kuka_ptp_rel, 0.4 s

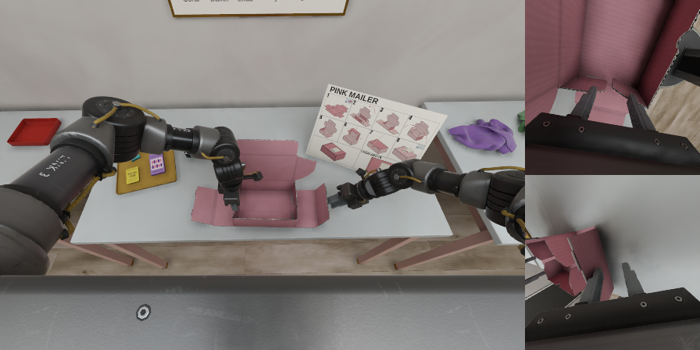R joints 50 42 -96 72 -33 17 116, 464 -253 47, 2 60 -80, -2 -80 -60, 35. L joints 70 9 -116 80 -58 -15 73, 462 96 86, 0 0 -100, -100 -1 0, 55. Torso joints 930. Base. Head 0 59. Camera 117 -1 831, 52 0 -86, 0 -100 0

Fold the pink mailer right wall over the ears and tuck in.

R: PTP_REL {A1 -5.34, A2 -3.63, A3 4.00, A4 -10.40, A5 5.07, A6 19.64, A7 -3.59}
R: GRIP(67.9)
L: PTP_REL {A1 -0.01, A2 0.00, A3 -0.01, A4 -0.10, A5 0.04, A6 0.06, A7 -0.09}
